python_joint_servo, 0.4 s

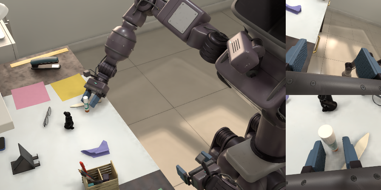R joints 138 104 -146 102 67 21 -157, 711 -482 39, 76 41 -50, 47 -88 -1, 36. L joints 44 49 -7 131 -76 57 -38, 561 101 135, 1 -98 -22, -99 -3 11, 94. Torso joints 75. Camera 1139 818 1198, -37 -68 -64, -88 48 -1
right.servo_j([2.403, 1.810, -2.549, 1.774, 1.170, 0.372, -2.731])
right.gripper.move(0.036)
left.servo_j([0.776, 0.849, -0.118, 2.278, -1.333, 0.993, -0.666])
left.gripper.move(0.094)
torso.move(0.075)

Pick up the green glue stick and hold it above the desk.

right.servo_j([2.303, 1.810, -2.442, 1.773, 1.174, 0.362, -2.736])
right.gripper.move(0.017)
left.servo_j([0.776, 0.848, -0.118, 2.277, -1.332, 0.994, -0.667])
